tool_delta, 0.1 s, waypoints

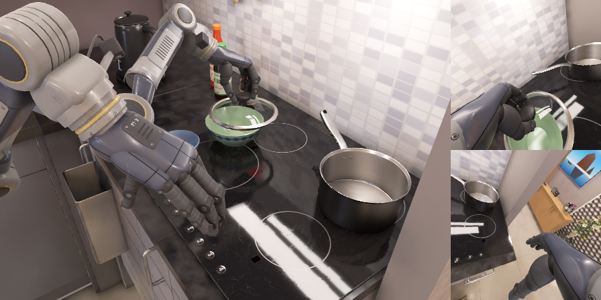R -76 327 336, 0 100 0, 98 0 -20, 96, tips 15 -12 123, 21 106 124, 4 106 125, -13 107 122, -28 104 102. L 36 432 837, 20 96 -19, -94 13 -31, 31, tips 16 -23 124, 22 -70 126, 4 -69 126, -12 -62 121, -28 -64 109. Camera 576, -1 58 81, 100 2 0

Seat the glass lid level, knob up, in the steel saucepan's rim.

R500500500500500500500 L568467499500500500485t502473492i499518495m501511496r500500500l500499500
